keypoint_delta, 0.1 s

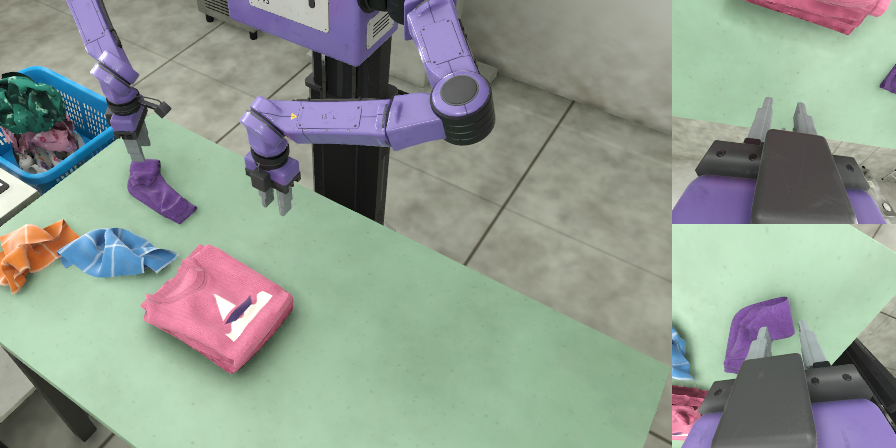R -453 970 1056, 0 100 1, 5 -1 100, 42. L -122 912 833, 0 100 0, -84 0 55, 32. Base. Camera 1835, 0 76 65, 100 0 0

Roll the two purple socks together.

R501507519498492474498505474 L500500500 B500500500
